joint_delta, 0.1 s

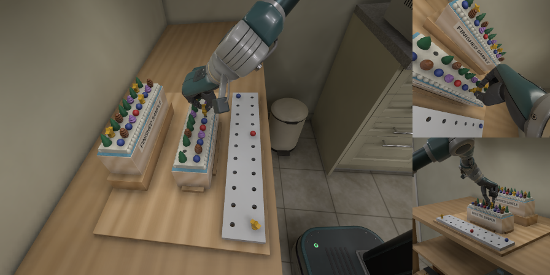R joints -48 138 37 103 -110 66 -109, 588 -290 153, -8 -33 -94, 96 -29 1, 0, tips 15 36 124, 16 56 126, 6 45 62, -10 42 56, -22 42 51. Torso joints 667. Camera 549 146 518, 7 -66 -75, -100 1 -10

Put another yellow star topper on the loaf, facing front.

R502494498504495490489500t501509497i502490496m500500500r499500500l500500500
